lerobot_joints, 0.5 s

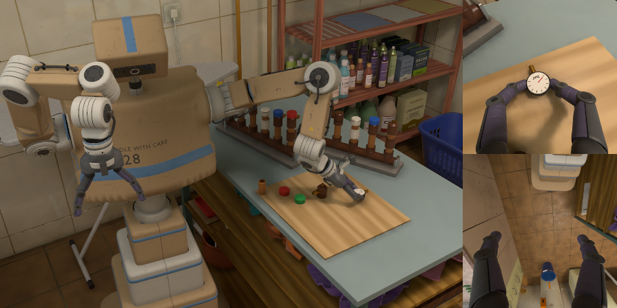R joints 149 3 -120 77 -84 60 61, 383 -143 1116, 0 0 -100, 0 100 0, 126, tips 0 -74 146, 0 74 147. L joints -48 131 -7 127 -58 -42 -37, 249 631 826, 15 69 -71, 98 -21 0, 32, tips 0 22 145, 0 -26 146. Torso joints 425. Base. Camera 1363 -180 1826, -80 28 -53, 35 94 -4
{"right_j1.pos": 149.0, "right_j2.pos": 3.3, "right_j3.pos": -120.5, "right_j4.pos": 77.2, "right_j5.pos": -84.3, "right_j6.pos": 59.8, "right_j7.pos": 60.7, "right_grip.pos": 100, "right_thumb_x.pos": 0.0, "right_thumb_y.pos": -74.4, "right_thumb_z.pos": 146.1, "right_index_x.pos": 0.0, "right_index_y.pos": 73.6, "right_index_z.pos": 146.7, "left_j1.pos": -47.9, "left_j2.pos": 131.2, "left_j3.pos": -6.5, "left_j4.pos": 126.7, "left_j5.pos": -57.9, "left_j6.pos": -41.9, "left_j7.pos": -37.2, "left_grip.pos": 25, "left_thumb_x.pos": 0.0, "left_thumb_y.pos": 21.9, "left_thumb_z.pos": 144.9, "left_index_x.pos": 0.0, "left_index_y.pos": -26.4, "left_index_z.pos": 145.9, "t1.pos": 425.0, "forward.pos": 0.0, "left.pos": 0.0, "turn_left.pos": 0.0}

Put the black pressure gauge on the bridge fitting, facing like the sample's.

{"right_j1.pos": 148.9, "right_j2.pos": 3.3, "right_j3.pos": -120.4, "right_j4.pos": 77.3, "right_j5.pos": -84.3, "right_j6.pos": 59.7, "right_j7.pos": 60.8, "right_grip.pos": 100, "right_thumb_x.pos": 0.0, "right_thumb_y.pos": -74.4, "right_thumb_z.pos": 146.1, "right_index_x.pos": 0.0, "right_index_y.pos": 73.6, "right_index_z.pos": 146.8, "left_j1.pos": -2.6, "left_j2.pos": 132.1, "left_j3.pos": -34.0, "left_j4.pos": 132.4, "left_j5.pos": -45.9, "left_j6.pos": -26.2, "left_j7.pos": -61.3, "left_grip.pos": 13, "left_thumb_x.pos": 0.0, "left_thumb_y.pos": -19.6, "left_thumb_z.pos": 119.1, "left_index_x.pos": 0.0, "left_index_y.pos": 32.8, "left_index_z.pos": 101.9, "t1.pos": 425.6, "forward.pos": 0.0, "left.pos": 0.0, "turn_left.pos": 0.0}
